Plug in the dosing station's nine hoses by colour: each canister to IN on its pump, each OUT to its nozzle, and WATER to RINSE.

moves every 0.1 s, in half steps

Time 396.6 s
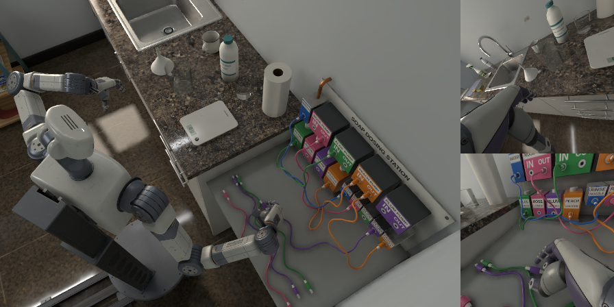C560 R521834375461573556582500557017t514525624i515570626m507544574r490541566l479539560e449839323 L368777473500600500454500411096t515512623i521394624m504394625r487393622l472396602e282757476

hold
hold
hold
R509514505501498501500
R515528511504498504500
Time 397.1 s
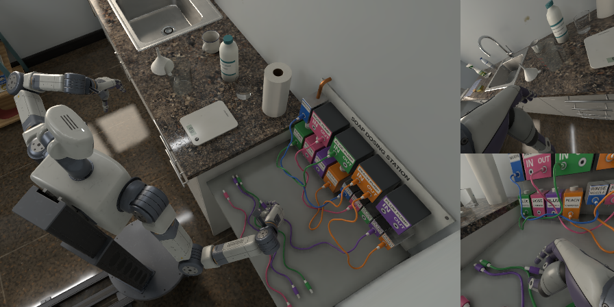C560 R522836376460572557582500558017t514525624i515570626m507544574r490541566l479539560e449839324 L368777473500600500454500411096t515512623i521394624m504394625r487393622l472396602e282757476

R515532511
R510530507
R504522504
R501514501
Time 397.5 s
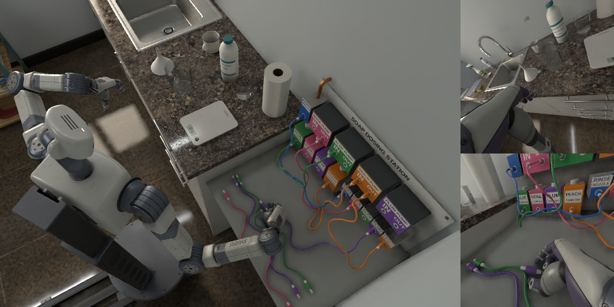C560 R523841377459571558582500558017t514525624i515570626m507544574r490541566l479539560e449839325 L368777473500600500454500411096t515512623i521394624m504394625r487393622l472396602e282757476

R500506500
Ri500499500
hold
Rl500499500
Rt500501500
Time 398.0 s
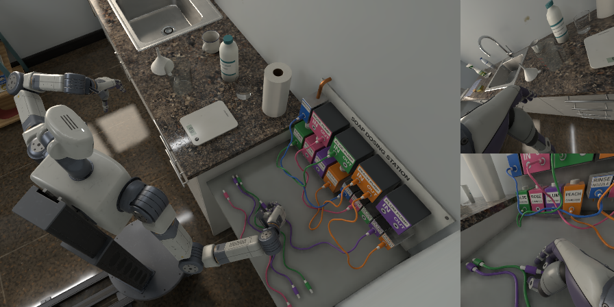C560 R523841377459571557582500558016t515525624i515569626m507544574r490541566l479539560e449839325 L368777473500600500454500411096t515512623i521394624m504394625r487393622l472396602e282757476

hold
hold
R499506501503496503500t500504500i500494499
R499508501504494504500
R499508501504496504500t500504500i500494500l500501500
